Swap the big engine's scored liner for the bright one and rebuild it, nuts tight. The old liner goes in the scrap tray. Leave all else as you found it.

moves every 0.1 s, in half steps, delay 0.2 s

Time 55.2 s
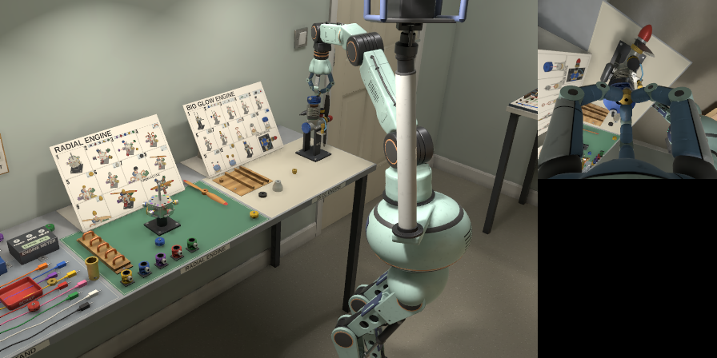C529 R553703800500600500578500437014t500485632i510509632m485506632e581631718

R500500497501394498500
R498500499500394497500
R498500499500396497500
R501500498500396500500
R501500498500396500500i473482468
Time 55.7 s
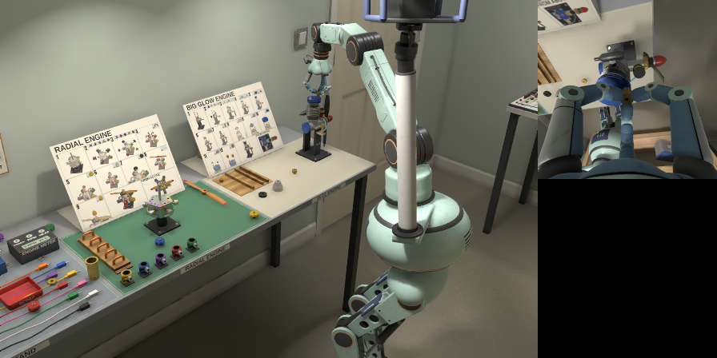C529 R553703800500600500596500528014t500485632i512508632m486507632e580631718

R501500498501394498500
R501500498500396497500
R501500498500396497500
R501500498501394498500
R501500498501396498500
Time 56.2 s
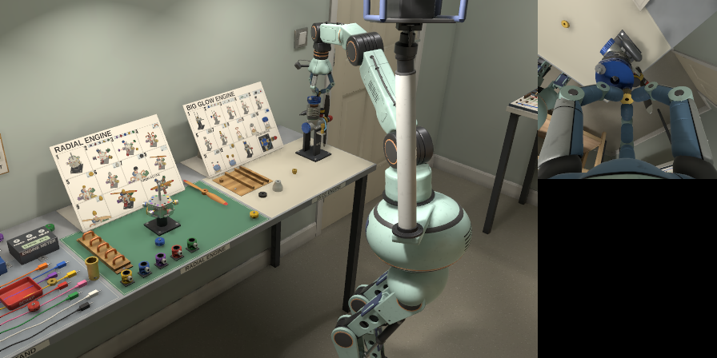C529 R552702800500600500531500595014t500485632i512508632m486507632e580631718

R503500500501396498500
R503500500500396497500
R503500500500394497500
R503500500501394498500
R502500501501396498500
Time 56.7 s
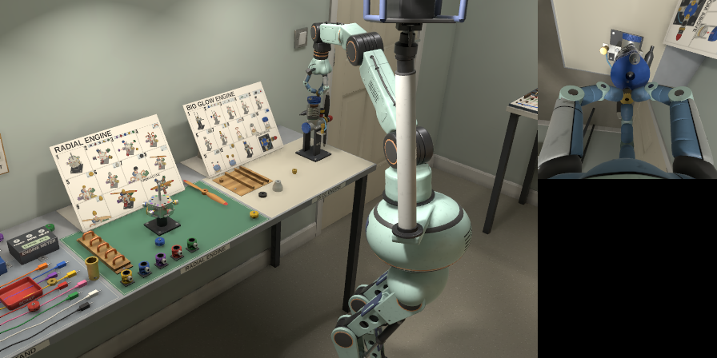C529 R552702800500600500439500579014t500485632i512508632m486507632e580631718

R502500501501396498500
R502500501501396498500
R502500501501396498500
R502500501501396498500
R502500501501396498500
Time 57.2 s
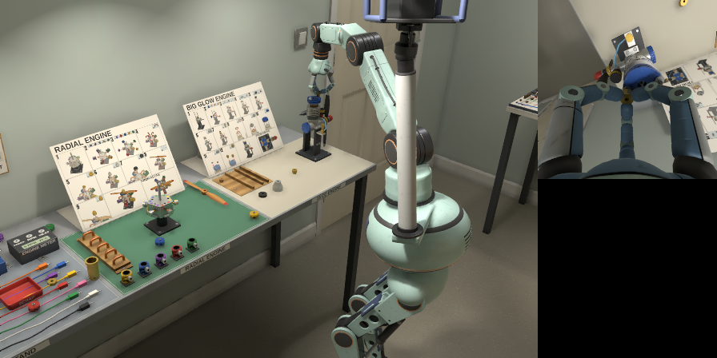C529 R553702800500600500400500494014t500485632i512508632m486507632e581631718

R502500501501396498500
R502500501501394498500
R500500503501398498500i473481467m530485467
R499500502501398498500
R499500502500396500500
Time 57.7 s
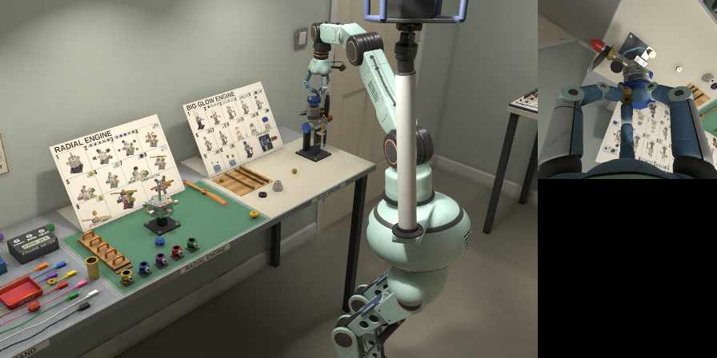C529 R553702800500600500449500414014t500485632i512508632m486507632e581631718

R499500502500420500500
R500500500500460500500
hold
hold
R500500500500504500500t500518486i478485477m524487477
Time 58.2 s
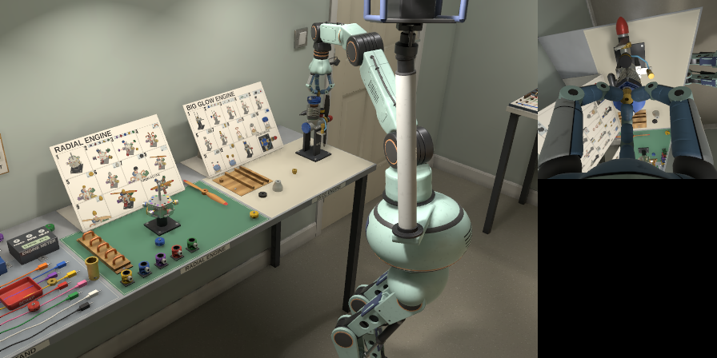C529 R553702800500600500513500401014t500485632i512508632m486507632e581631718

R499500502500506500500t500507496i491493494m510495494
R499500502500518500500t500499500i501500500m499500500
R500500500500536500500t500497500i502501500m497501500
R500502500500564500500t500495500i504503500m496502500
R500502500502590501500t500493500i506504500m494503500
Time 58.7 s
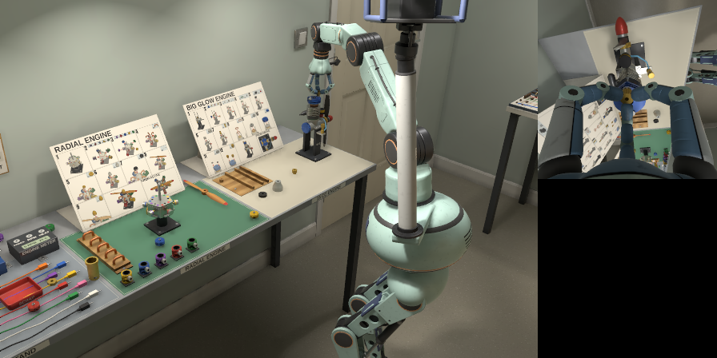C529 R553702800500600500502500400016t500484632i513508633m486508633e581631718

R500500500500604503500t500495500m496503500
R500500500499604502500t500498500m498502500
R500502500499604502500i501500500
R499500502499602502500t500501500
R500498500499604502500
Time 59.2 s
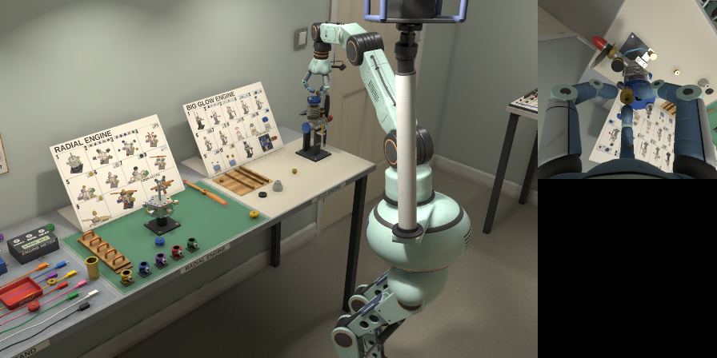C529 R553703800500600500426500433029t500477632i519512633m480511633e581631718

R500500500500606500500
R500500500500604500500
R500500500499606502500
R500500500500604503500
R500500500500604503500
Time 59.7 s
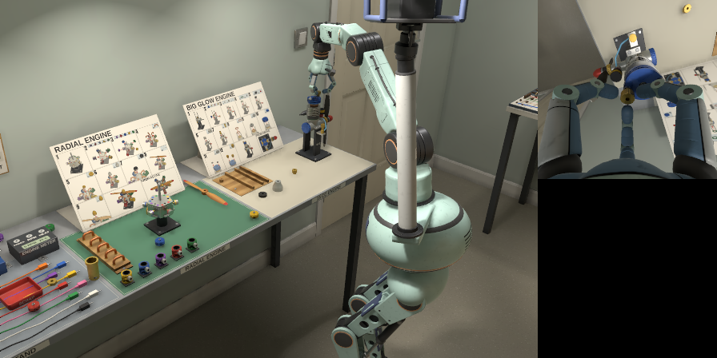C529 R553702800500600500403500523029t500478632i519511633m480511633e581631718

R500500500499604502500
R500502500499604502500
R500502500500606500500
R500500500500602500500
R500500500499604502500
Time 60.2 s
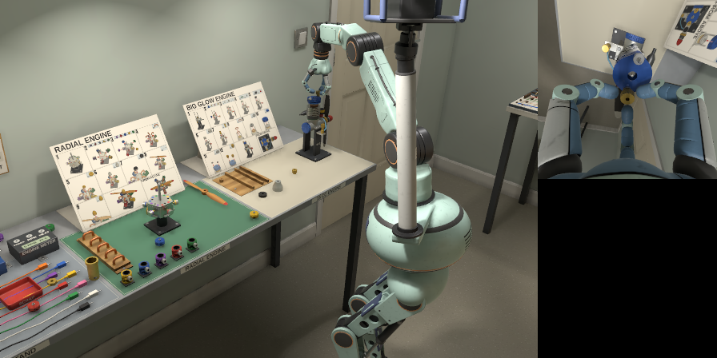C529 R553703800500600500465500594029t500478632i519511633m480511633e581631718

R500500500500604503500
R500500500502604501500
R500498500500602500500
R500500500499604502500
R500500500500604503500
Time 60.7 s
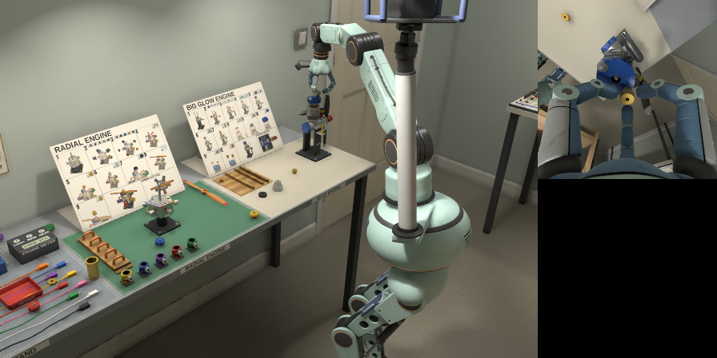C529 R553703800500600501558499581029t500478632i519511633m480511633e580631718

R500500500500604503500
R500500500499606502500
R500502500500604500500
R500500500500596500500
R500498500500560500500
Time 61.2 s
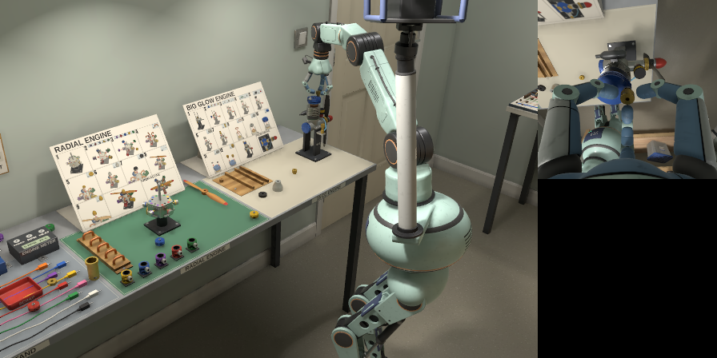C529 R553703800500600500600500496029t500478632i519511633m480511633e581631718

hold
hold
hold
R500500500500498500500t500505500i495497500m504497500
R500500500500496500500
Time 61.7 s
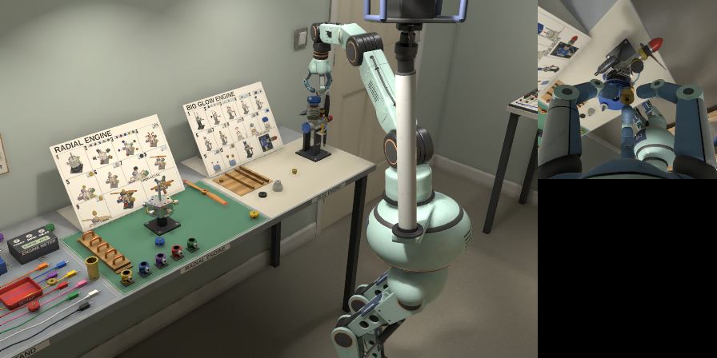C529 R553703800500600500592500461029t500478632i519511633m480511633e580631718

R500500500500494500500i495497500m505498500
R500500500500490500500t500503501i495497500m505498500
R500500500500482500500t500503500i495497500m505498500
R500500500500472500500t500499500i499499499m501499499
R500500500500454500500t500508493i487492488m513492489
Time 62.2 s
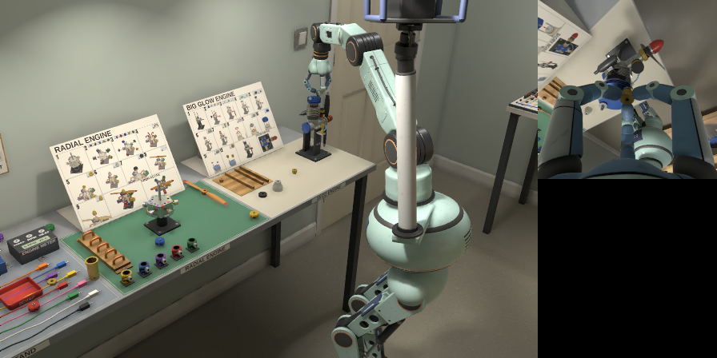C529 R553702800500600500595500469017t500483633i514508634m486508633e580631718

R500502500500434500500t500518485i476486475m524487476
R498500499500414500500t500523480i471483466m529484467
R498498499501400498500t500522482i472483468m529484469
R500498500501394498500
R501498498501394498500
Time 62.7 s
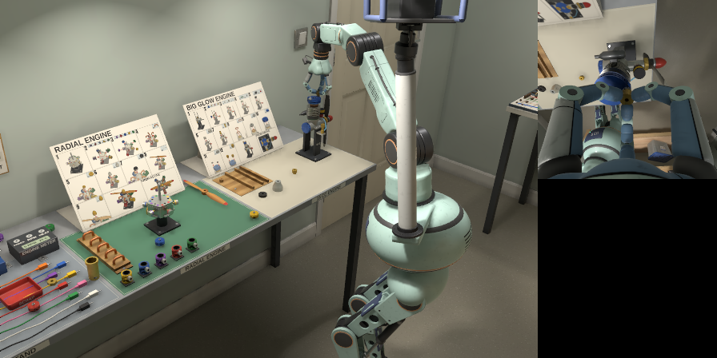C529 R553703800500600500594500535014t500484631i512508632m486507632e581631718

R501498498500392500500
R501498498498392499500
R501498498501392498500
R501498498501392498500
R501498498501392498500
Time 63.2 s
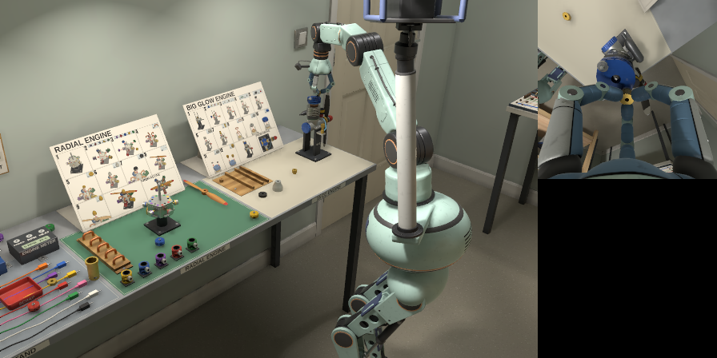C529 R553703800500600500522500598014t500485631i513508632m487507632e581631718

R501498498501394498500
R501498498501394498500
R501498498500392497500
R503498500500392497500
R503498500501394498500
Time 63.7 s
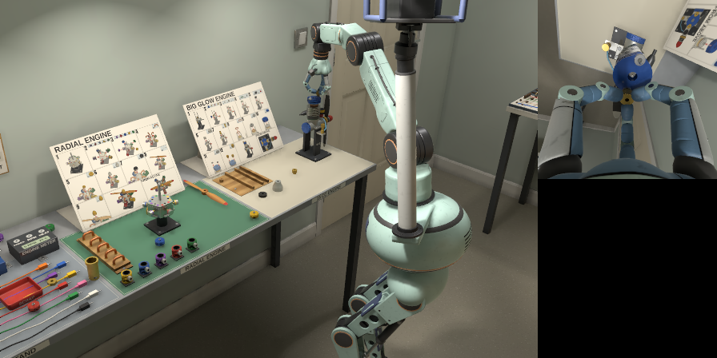C529 R552703800500600500429500571014t500485631i512508632m487507632e581631718

R503498500501394498500
R502498501500394497500
R502498501500394497500
R502498501500394500500
R502498501500392500500
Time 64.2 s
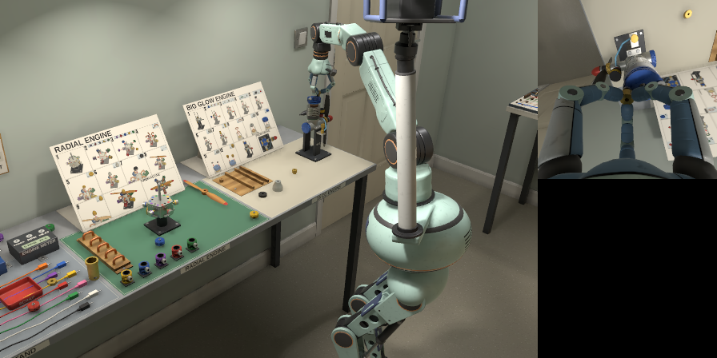C529 R553703800500600500402500479014t500485632i512508632m487507632e580631718

R502498501501392498500
R502498501501396498500
R502498501501394498500
R502498501501392498500
R500498500501400498500
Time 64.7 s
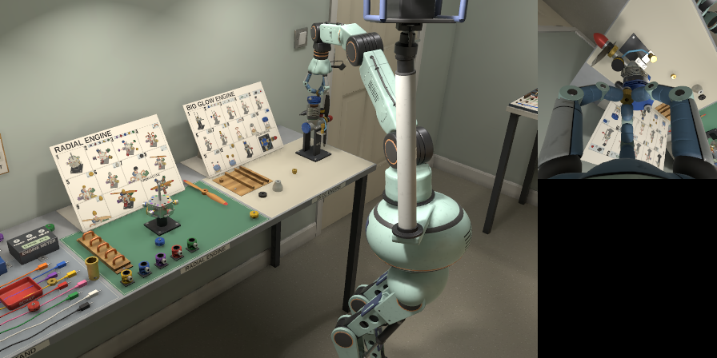C529 R553703800500600500465500406014t500485632i512508632m487507632e581631718

R500498500500438500500
R500500500500476500500
Rt500522481i472482468m529485467
hold
Rt500517486i477485477m524487477
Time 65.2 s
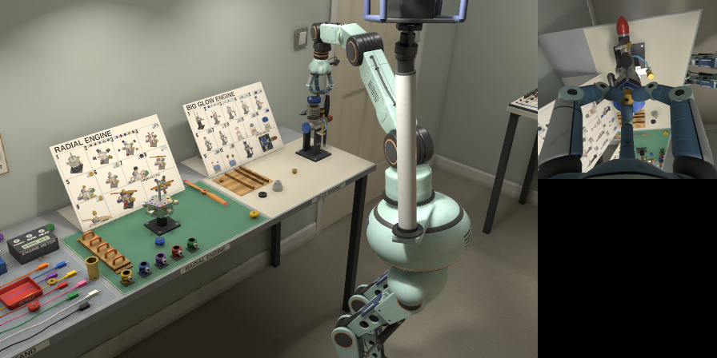C529 R553703800500600500513500401014t500485632i512508632m487507632e581631718

R500498500502502501500t500506496i491494494m510495494
R500498500502506501500t500499500i500501500m499500500
R500500500500520500500t500497500i502502500m497501500
R499500502500536500500t500495500i504503500m496502500
R500500500500564500500t500494500i506503500m495503500
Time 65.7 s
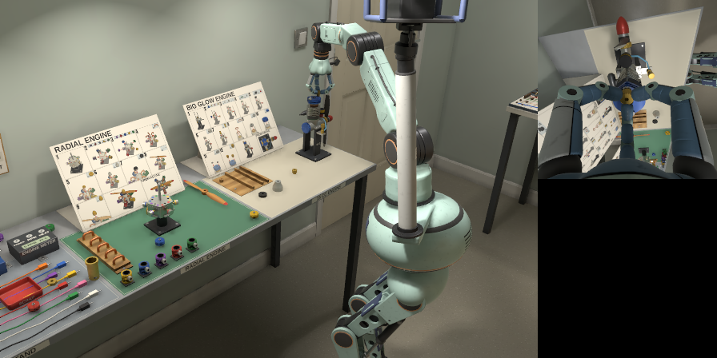C529 R553702800500600500506500400018t500483632i514508633m485508633e581631717

R500500500499590502500t500496500
R500500500499602502500t500499501i503501500m498502500
R500502500499602502500
R500500500500602500500
R500500500500604500500
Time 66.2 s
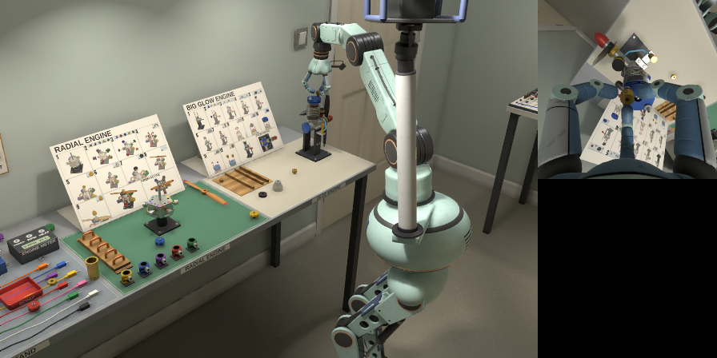C529 R553703800500600500433500426028t500478633i519511633m481511633e581631718

R500500500499604502500
R500500500500606503500
R500500500500604503500
R500500500499602502500
R500500500499602502500
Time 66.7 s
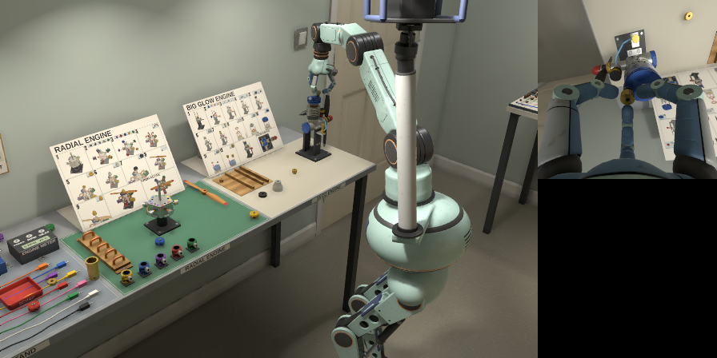C529 R553702800500600501401499515028t500478633i519511633m481511633e581631717

R500500500500606500500
R500500500500606500500
R500500500499602502500
R500500500500604503500
R502500501500604503500
